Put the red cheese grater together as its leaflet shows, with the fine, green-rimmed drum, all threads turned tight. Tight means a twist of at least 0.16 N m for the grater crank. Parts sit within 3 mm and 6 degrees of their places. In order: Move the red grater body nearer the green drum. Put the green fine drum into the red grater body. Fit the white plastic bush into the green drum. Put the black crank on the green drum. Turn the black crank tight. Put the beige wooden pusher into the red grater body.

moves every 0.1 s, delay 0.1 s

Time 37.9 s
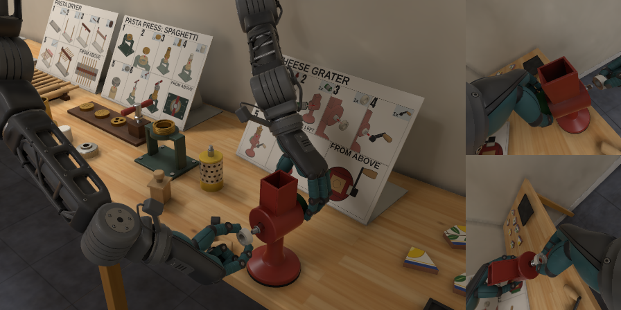C531 R507627392568511572551564442012t514529624i515566625m506545563r489543556e403560423 L532625414488599488427499569047t514485624i521418626m504428624r488426622e517561527

R508500507
R509500507
R509500507
R508500506
R504500504
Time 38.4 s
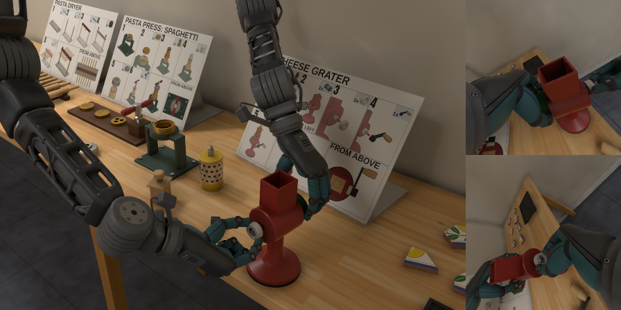C531 R511627396569511572551564442012t514529624i515566625m506545563r489543556e405561425 L532625414488599488427499569047t514485624i521418626m504428624r488426622e517561527

hold
R500500500
Lt504481497
hold
hold
R501500500t501510498i502490498
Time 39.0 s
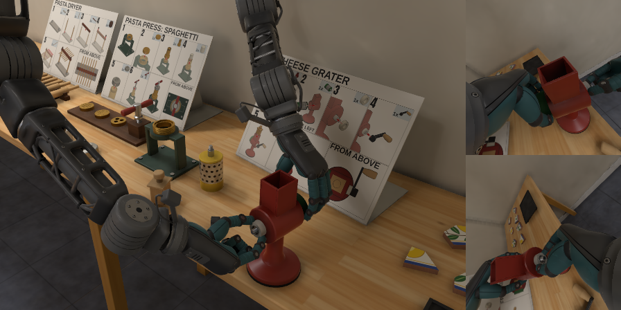C531 R512627397569511572551564442012t514529624i515566625m506545563r489543556e406561426 L532625414488599488427499569047t515485624i521418626m504428624r488426622e517561527

R501500501t500499500i500499500
Rt500498500i500502500
R498500498t500496500i500504500
R491500492t500489500i500510500m500499503r500499502
R484500486t500487500i500512500m500500506r500499505
